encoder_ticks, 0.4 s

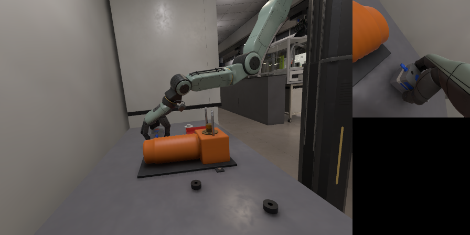R joints -35 29 58 -28 -56 20, 672 320 41, 9 -28 -95, 95 33 -1, 52, tips 20 20 149, 31 92 150, 9 92 150, -14 52 67. Torso joints 771. Camera 391 964 260, 27 -94 -19, -96 -26 -10
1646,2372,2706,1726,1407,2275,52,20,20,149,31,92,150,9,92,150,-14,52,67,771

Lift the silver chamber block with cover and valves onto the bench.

1644,2377,2669,1713,1438,2297,52,20,19,149,32,92,150,8,93,150,-14,52,67,771
